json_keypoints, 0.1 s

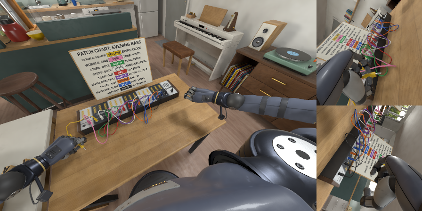R 463 -373 173, 93 -10 -34, 11 99 2, 19, tips 17 23 107, 17 71 108, 6 43 75, -10 40 66, -22 39 59. L 419 245 94, 46 -21 -86, -44 79 -42, 0, tips 17 -35 106, 21 -55 107, 6 -45 63, -10 -43 56, -22 -42 51. Base. Camera 120 -29 605, 58 -24 -78, -38 -93 0
{"right": {"points": [350.5, -360.9, 214.3, 460.5, -392.5, 173.1, 465.0, -353.6, 173.9], "thumb": [17.1, 22.9, 106.6], "index": [16.8, 70.8, 107.6], "middle": [6.2, 43.2, 74.6], "ring": [-10.0, 39.9, 66.0], "little": [-21.6, 38.9, 59.3]}, "left": {"points": [364.0, 269.2, 197.3, 414.6, 252.5, 89.3, 423.6, 236.6, 97.8], "thumb": [16.6, -35.1, 105.7], "index": [21.0, -55.2, 107.1], "middle": [6.4, -45.4, 62.9], "ring": [-10.3, -42.9, 55.7], "little": [-21.9, -41.7, 51.2]}, "base": [0.0, 0.0, 0.000]}

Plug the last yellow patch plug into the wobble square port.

{"right": {"points": [350.8, -360.6, 214.2, 460.7, -392.5, 172.9, 465.3, -353.1, 173.7], "thumb": [16.7, 22.0, 107.0], "index": [16.8, 71.2, 107.6], "middle": [6.4, 43.3, 74.0], "ring": [-10.0, 39.8, 66.1], "little": [-21.0, 39.1, 59.2]}, "left": {"points": [367.0, 274.3, 195.6, 432.7, 256.7, 96.3, 438.4, 239.6, 105.0], "thumb": [19.6, -48.1, 98.7], "index": [21.0, -44.2, 100.1], "middle": [6.4, -45.4, 61.9], "ring": [-10.6, -42.4, 55.8], "little": [-21.9, -41.7, 50.2]}}
